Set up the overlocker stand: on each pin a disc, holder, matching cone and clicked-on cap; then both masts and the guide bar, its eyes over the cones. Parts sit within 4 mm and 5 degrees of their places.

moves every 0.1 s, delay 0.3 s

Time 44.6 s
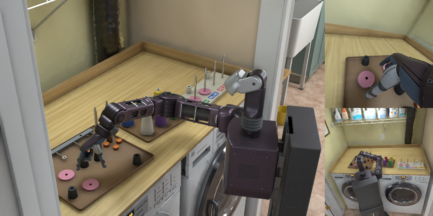C531 R437745555507593463402500481054t513494605i513584605m505536562r492534555l482533549e504722621

hold
hold
hold
hold
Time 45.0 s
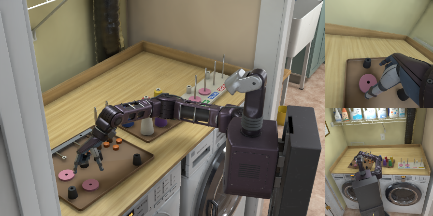C531 R436745553507593463402499481054t513494605i513584605m505536562r492534555l482533549e503721620

R503499499
hold
hold
hold
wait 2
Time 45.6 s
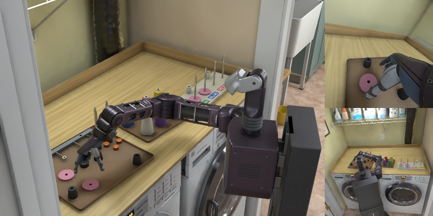C531 R436745553507593463402499481054t513494605i513584605m505536562r492534555l482533549e503721620

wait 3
R502509496500499500500t500503500i500497501
R503519493t500503501i500495501
R503528491t500508502i500490502m500500499r500500499l500500499
R502529492t500501500i500499500m500500501r500501500l500499501
R502525493t500506501i500495501m500500499r500500499l500499500
R502518495t500510501i500491501m500500497r500500497l500500498
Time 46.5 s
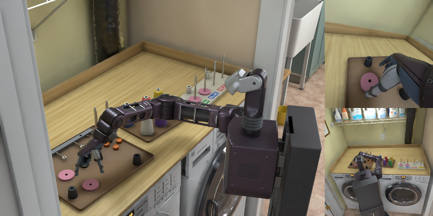C531 R437748552507593463402499480050t513496605i513582606m505536562r492534555l482533549e503723620

R502509497t500513501i500487501m500500497l501500498
Rm500500497l501500498
Rm500500497r500500498l501500498
Rr500500498
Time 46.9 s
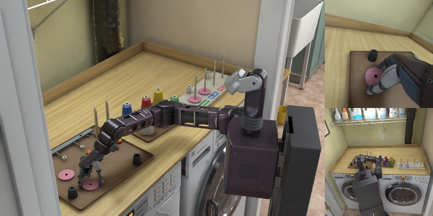C531 R437758550507593463402499480038t513504606i513572607m505536560r492534553l482533548e504729619

R500502498m500500497r500500498l500500498
R500501498r500500498l500500498
R500499498m500500498r500500498
Rm500500498r500501498l500501499
Rm500501498l500501499
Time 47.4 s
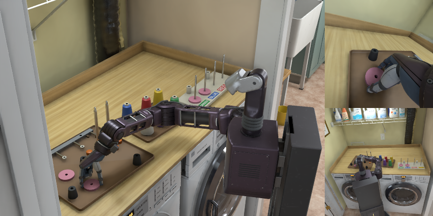C531 R438758550507593463402500480036t513505606i513570607m505537555r492534550l482533545e504729619

hold
Rr499501499l500501499
R501499499
hold
Rt499507500i501494500r500501499
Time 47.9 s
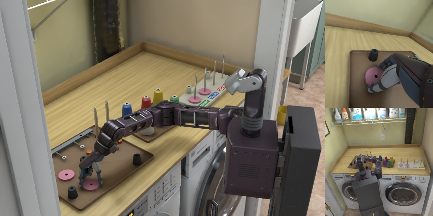C531 R437758550507593463402499480036t513505606i513570607m505537553r491535548l482535543e504729619

R501499499
R501495499
R501488499
R504483503t501507500e501487506
R510481510500502500500e505486514
R519481522500504500500e513491526
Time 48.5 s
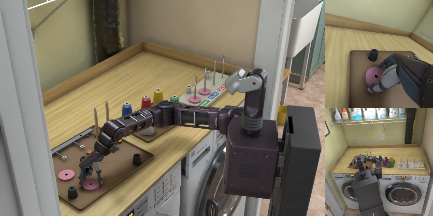C531 R437757550507593463402499480036t512506606i513571607m505537553r491536547l482535543e504729619

R528480534500506500500e521494536
R535480542500508500500i500493499e528493543
R539480545500510500500e534490546
R540480547500511500500
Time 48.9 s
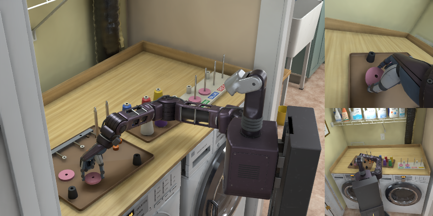C531 R441750555506593463401499483035t513506606i513571607m505537553r491536547l482535543e508724628

R540479547500511499500t501509499i501492499
R539480548500512499500i501491499
R537480549500512499500t501510499
R535481550501512499500t500512499i500488499
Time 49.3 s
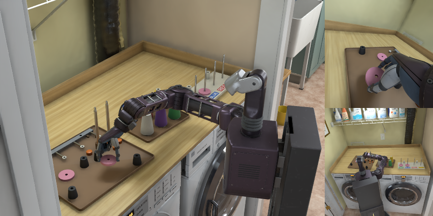C531 R455743573500593462400498496036t513506606i513570606m505537553r491536547l482535543e521721644

R534481551501511499500t500513499i500487499e553481529
R532481553500510499500t500514499e556482526
R531482554500509500500
R529483554500509500500
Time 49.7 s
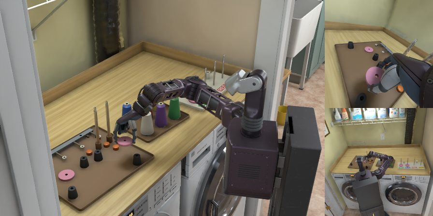C531 R468735592495593463401499511035t513506605i513570606m505537553r491536547l482535543e538717656

R527483555501509500500
R525483556500510499500
R523484557500511499500
R521485558500512499500
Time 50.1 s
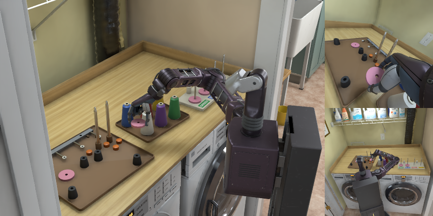C531 R478730610490593463402499522035t513507605i513570606m505537553r491536547l482535543e554714662

R519486559501513500500
R518486559501514500500
R516487559501515500500
R513489552501513500500
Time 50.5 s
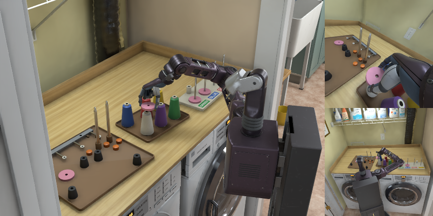C531 R487723634485592465407499537035t513507605i513570606m505537553r491536547l482535543e573714665

R510492537501510500500
R507495524501506500500
R505497519500505500500
R505498518500505500500
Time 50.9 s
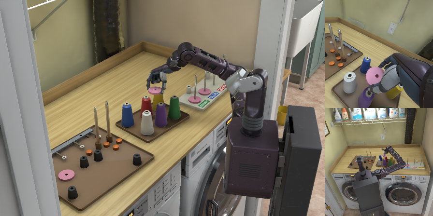C531 R493719656479593468415499553035t513507605i513570606m505537553r491536547l482535543e580714664

R503499512
hold
hold
hold
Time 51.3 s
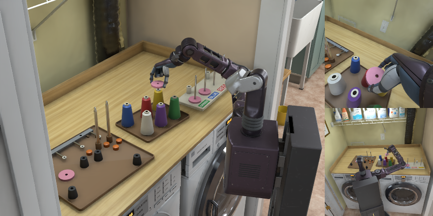C531 R495717664477593470419499558035t513507605i513570606m505537553r491536547l482535543e581714664

hold
hold
R499500498
hold
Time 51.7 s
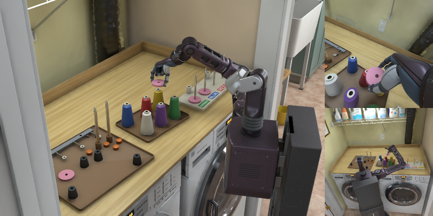C531 R495717664477593470419499559035t513507605i513570606m505537553r491536547l482535543e581714664

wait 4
Re503498500
Re505495500
R500500499e507491499
Re508489499
